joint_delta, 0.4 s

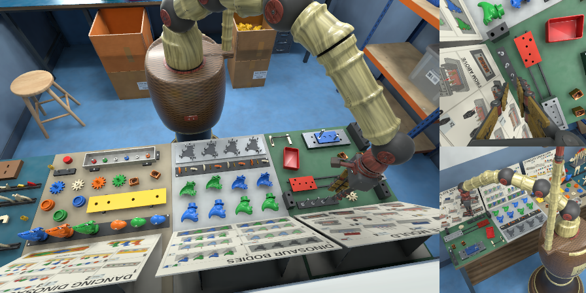R joints -38 56 16 52 0 56 -29, 649 479 103, -1 -1 -100, -92 39 0, 20. Torso joints 278. Base. Camera 879 27 800, -56 9 -83, 14 99 2

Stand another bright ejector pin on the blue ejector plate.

R501526504487500482499500 B500500500
